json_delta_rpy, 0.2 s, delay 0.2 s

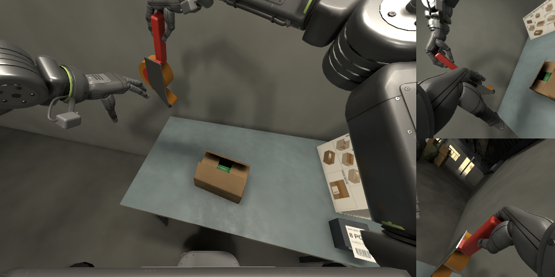R 616 136 696, 19 38 -91, 36 83 42, 16, tips 10 24 104, 15 52 105, 3 52 105, -9 36 47, -18 35 43. L 451 203 583, 32 -1 -95, -70 67 -25, 81, tips 13 11 103, 18 -89 104, 3 -90 105, -11 -90 103, -23 -88 86. Base. Head 0 50. Camera 133 3 835, 64 0 -77, 0 -100 0

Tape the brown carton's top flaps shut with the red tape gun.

{"right": {"position": {"x": -7.2, "y": 6.4, "z": -9.8}, "rotation": {"roll": 0.5, "pitch": 0.3, "yaw": -0.4}, "grip": 0.01}, "left": {"position": {"x": 9.3, "y": -43.2, "z": -4.8}, "rotation": {"roll": 0.8, "pitch": 4.4, "yaw": 2.7}}}
